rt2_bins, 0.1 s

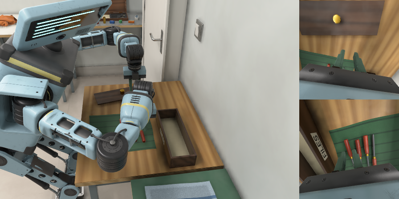R 478 -166 57, 0 -2 -100, -100 0 0, 21. L 470 100 100, 0 0 -100, 100 0 0, 28. Base. Camera 367 -944 787, 14 80 -59, 99 -15 3

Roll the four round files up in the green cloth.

0 128 128 128 128 128 128 207 128 128 128 128 128 128 191 123 127 124
